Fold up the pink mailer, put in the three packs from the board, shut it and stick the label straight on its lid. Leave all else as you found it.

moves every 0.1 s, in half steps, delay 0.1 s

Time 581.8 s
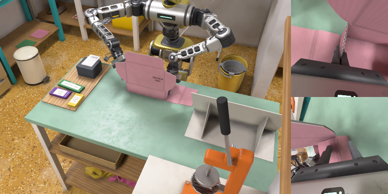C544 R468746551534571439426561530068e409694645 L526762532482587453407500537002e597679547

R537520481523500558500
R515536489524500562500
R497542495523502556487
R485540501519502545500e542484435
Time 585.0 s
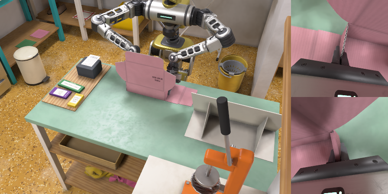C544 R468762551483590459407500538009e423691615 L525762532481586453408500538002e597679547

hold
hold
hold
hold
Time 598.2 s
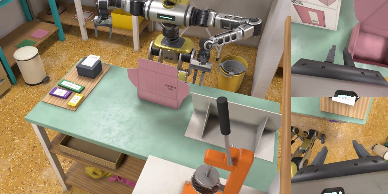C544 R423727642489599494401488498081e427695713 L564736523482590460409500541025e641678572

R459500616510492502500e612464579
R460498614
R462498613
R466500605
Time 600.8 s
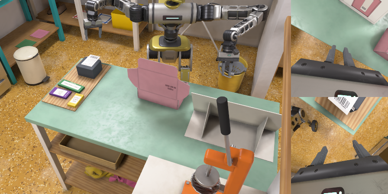C544 R408727631489599496411488455081e438691703 L611736543498590456400500505025e662679614

B500500562
B500500553
B500500542
L498500498 B500500529
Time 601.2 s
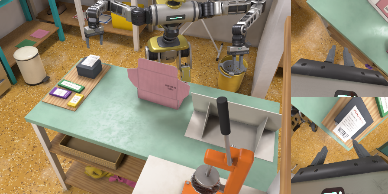C544 R414727609489599494421488440081e430691683 L629736558506590456401500487025e667679638

B500500515
R498500502 L498500498
L498500500
hold
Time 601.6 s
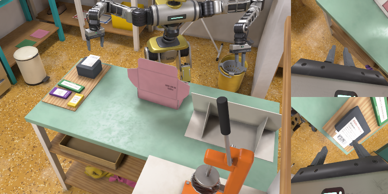C544 R415727604490599493423488437081e429691677 L632736561508590456401500483025e668679645

hold
hold
R466508458504496503500
R432516414509490508500
R418522395516480512500e430476387
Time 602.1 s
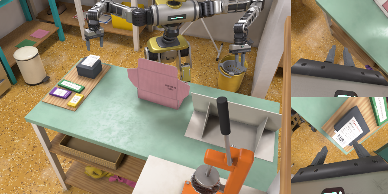C544 R413727601489599494424487436081e426690674 L632736561507590456401500483025e668679645

R417520399519474516500e442478377
R417518401521472519500e454486376
R415518398522472521500
R413518398522470521500
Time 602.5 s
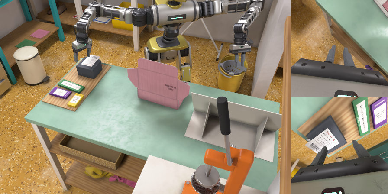C544 R393732576477597506439491421081e412685641 L632736561508590456401500483025e668679645

R415518398522470521500
R415518398522470521500
R417516399520472521500
R430514414513482515500
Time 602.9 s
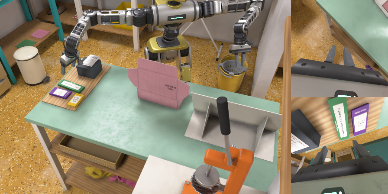C544 R375736555462591515459498409081e412688613 L632736561508590456401500483025e668679645

R443512429505492507500
R450510436
R465508454500498502500
hold
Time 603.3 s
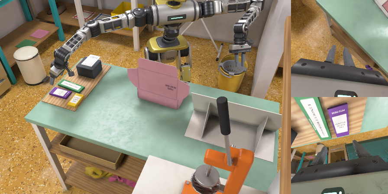C544 R364739541457589517464500407081e418691597 L632736561508590456401500483025e668679645

R495498497
hold
hold
hold
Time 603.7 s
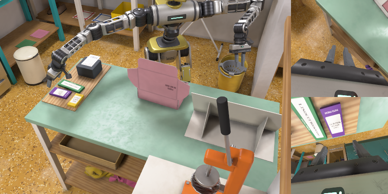C544 R362739538457588517464500407081e420692593 L632736561508590456401500483025e668679645

R500500500
hold
R500502500500500500490
R506522501
R512554502500502502500
R512580502
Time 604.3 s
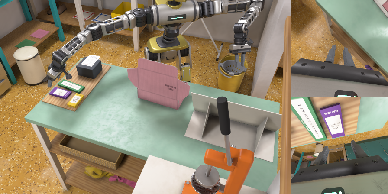C544 R363741538456588517464500407071e420692593 L632736561508590456401500483025e668679645

R506592501
R502574498
R500544498
R500518500
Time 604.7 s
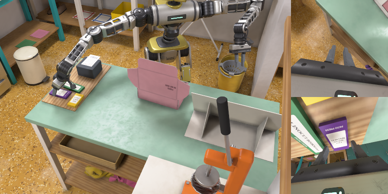C544 R364759539456588517463500407071e421698592 L632736561508590456401500483025e668679645

hold
hold
R500500500500500500460
R500500500500500500460
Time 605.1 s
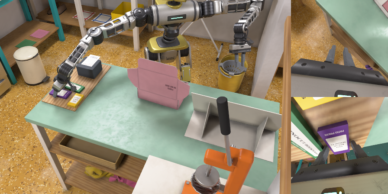C544 R364760539456588517463500407071e421698592 L632736561508590456401500483025e668679645

R500500500500500500460
R500500500500500500490
R500500500500500500490
R500500500500500500490
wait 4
R502446500
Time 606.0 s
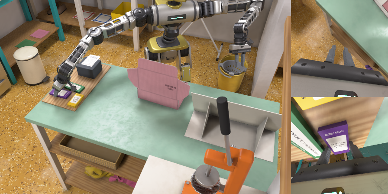C544 R364760539456588517463499407057e421698592 L632736561508590456401500483025e668679645

R506394501e483460521
R529382508e479460532
R559402512e477472542
R590438519e479480551
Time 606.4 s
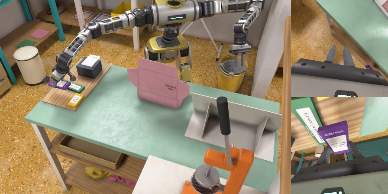C544 R368741540456588516464499407057e418692597 L632736561508590456401500483025e668679645

R613472528
R624494530502502498500
R629502529
R629502529
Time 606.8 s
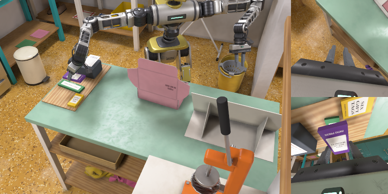C544 R395735546455588517463499407057e414688609 L632736561508590456401500483025e668678645

R628502531
R628502531500504498500
R621504527
R590504521
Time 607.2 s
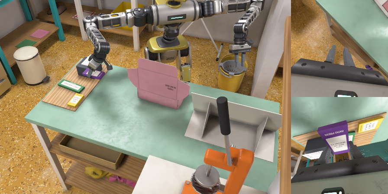C544 R419735552456588517462499407057e414688609 L632736561508590456401500483025e668678645

R556502514
R541502509
R537502508
R535500507
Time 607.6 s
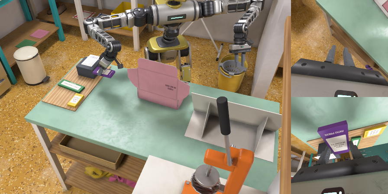C544 R431735555456588518462499408057e415689605 L632736561508590456401500483025e668678645

R535500507
R537500508e508478483 Le498500500
R566500516e513470468 Le498500500
R602498521500502498500
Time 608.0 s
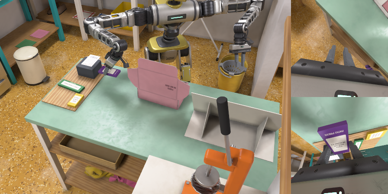C544 R442735557456588517462499408057e417685600 L632736561508590456401500483025e668678645

R622500522
R628504515502502498500
R628506496e576456401
R624506473500502498500e594452401
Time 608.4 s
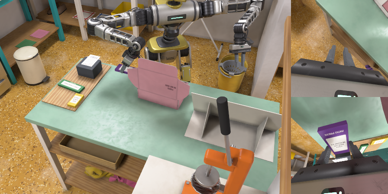C544 R465735560456588519461500408057e424681587 L632736561508590456401500483025e668678645

R620506454
R616510443500502498500e613480418
R616512436500502498500e621478429
R614512434e618488443
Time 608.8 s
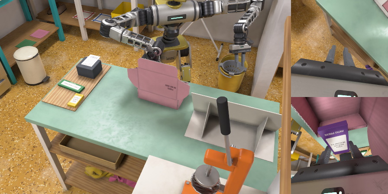C544 R493737549456588520459500409057e452671564 L632736561508590456401500483025e668678645

R614510434e616508453
R612510436e616516463
R578508457
R534506483
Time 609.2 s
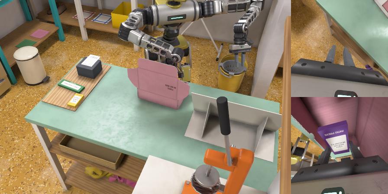C544 R513739537456588520459500409057e472672557 L632736561508590456401500483025e668678645

hold
hold
hold
R503538496
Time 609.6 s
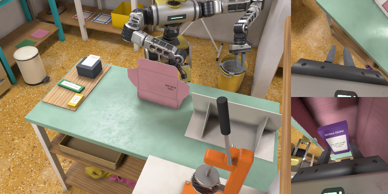C544 R515739536457588519459500409057e476673556 L632736561508590456401500483025e668678645

R501578494500502500500
R501596494
R503590495500502498500e518542493
R502564498e511532496
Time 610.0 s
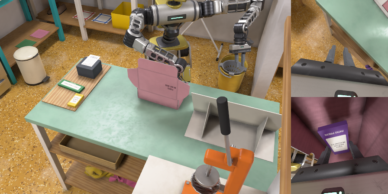C544 R515755535457588520458500409057e478681555 L632736561508590456401500483025e668678645

R502534498498500500519e509518498
R502514498498500500500
hold
hold
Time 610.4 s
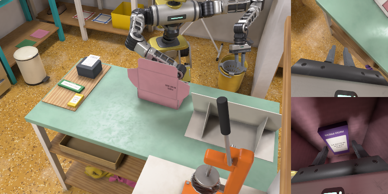C544 R516762535457588520458500409076e480685554 L632736561508590456401500483025e668679645

hold
hold
R500454500
R500410500
R500390500
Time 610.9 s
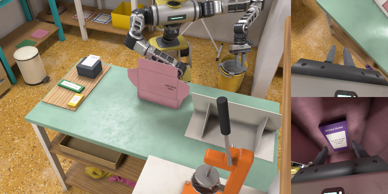C544 R516752535458588520458500409076e478681555 L632736561508590456401500483025e668679645

R491400506e481446510
R453438527e445456517
R411478553502496500500e404474527
R389498563502478500500
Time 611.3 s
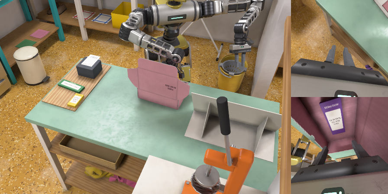C544 R506738540457588519459500409076e466672559 L632736561507590456401500483025e668678645

R387502562500456500500
R389502563500444500500
R388500558502440502500
R380500544502440502500
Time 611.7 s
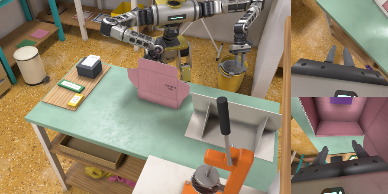C544 R485738552454589505490500401076e447671568 L632736561507590456401500483025e668678645

R378502527502442500500
R378502499500442500500
R379502471500442502497
R384504451502440502500
